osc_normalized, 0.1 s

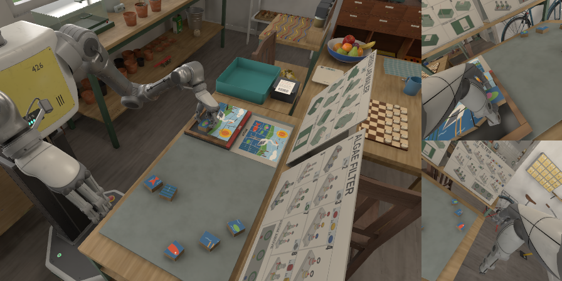R 486 -177 342, 0 0 -100, 100 0 0, 104, tips 9 -10 133, 25 112 135, 7 113 135, -11 113 131. L 462 422 67, -2 -25 -97, -100 10 0, 24, tips 15 -22 122, 17 -76 123, 7 -49 68, -11 -47 60. Base. Camera 874 -339 835, -32 63 -70, 89 46 1

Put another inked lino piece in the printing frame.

[0.000, 0.000, 0.000, 0.000, 0.000, 0.000, -1.00, 0.000, 0.000, 0.000, 0.000, 0.000, 0.000, 0.000, 0.000, 0.000, 0.000, 0.000, 0.000, 0.003, -0.007, -0.006, -0.007, 0.003, 0.000, 0.84, 0.000, 0.000, 0.000, 0.000, 0.000, 0.000, 0.000, 0.000, 0.000, 0.000, 0.000, 0.000, 0.000, 0.000, 0.000]
